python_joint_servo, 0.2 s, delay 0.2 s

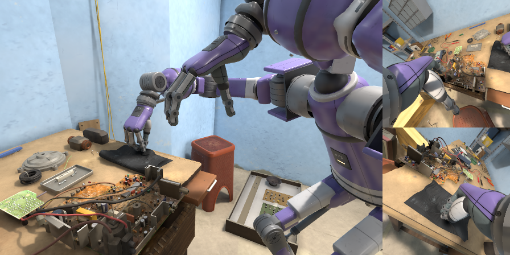R joints 117 64 -67 97 93 -66 -15, 594 -259 30, -3 -3 -100, 70 71 -4, 0, tips 16 38 125, 22 48 125, 4 47 125, -13 47 122. L joints 156 31 -75 113 83 -102 80, 505 43 232, 0 0 -100, -100 0 0, 96, tips 15 12 123, 21 -106 124, 4 -106 125, -13 -107 122. Torso joints 169. Camera 649 414 353, -29 -89 -35, -95 31 2
right.servo_j([2.037, 1.115, -1.178, 1.688, 1.630, -1.151, -0.267])
right.gripper.move(0.000)
right.move_thumb(0.016, 0.038, 0.125)
right.move_index(0.022, 0.048, 0.125)
right.move_middle(0.004, 0.047, 0.125)
right.move_ring(-0.013, 0.047, 0.122)
left.servo_j([2.714, 0.544, -1.301, 1.977, 1.449, -1.785, 1.395])
left.gripper.move(0.096)
left.move_thumb(0.015, 0.012, 0.123)
left.move_index(0.021, -0.106, 0.124)
left.move_middle(0.004, -0.106, 0.125)
left.move_ring(-0.013, -0.107, 0.122)
torso.move(0.169)

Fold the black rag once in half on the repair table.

right.servo_j([2.043, 1.145, -1.223, 1.692, 1.663, -1.083, -0.300])
right.move_thumb(0.017, 0.059, 0.117)
right.move_index(0.020, 0.037, 0.120)
right.move_middle(0.005, 0.042, 0.122)
right.move_ring(-0.013, 0.048, 0.122)
left.servo_j([2.717, 0.544, -1.299, 1.975, 1.451, -1.787, 1.394])
torso.move(0.168)
